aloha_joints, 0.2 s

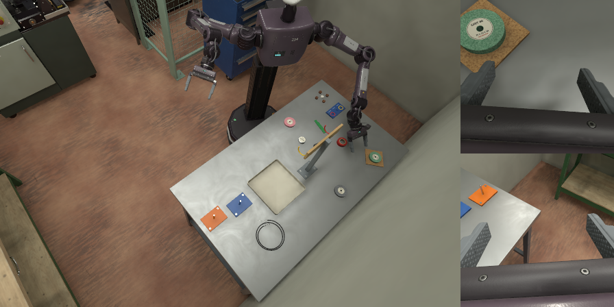R joints 83 122 -53 133 -66 -17 -59, 400 -536 1263, 74 -45 -50, -43 -89 15, 110. L joints 55 62 -81 83 -17 -32 -78, 649 412 885, 71 19 -67, 26 -97 0, 94. Torso joints 784. Base. Camera 1304 -603 2352, -45 13 -89, 18 98 5
[0.956, 1.080, -1.412, 1.445, -0.305, -0.558, -1.362, 0.86, 1.446, 2.132, -0.923, 2.323, -1.152, -0.305, -1.022, 1.00, 0.784, 0.000, 0.000, 0.000]

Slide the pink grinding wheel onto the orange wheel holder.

[0.925, 1.123, -1.434, 1.608, -0.252, -0.607, -1.394, 0.86, 1.446, 2.132, -0.923, 2.324, -1.152, -0.305, -1.022, 1.00, 0.784, 0.000, 0.000, 0.000]
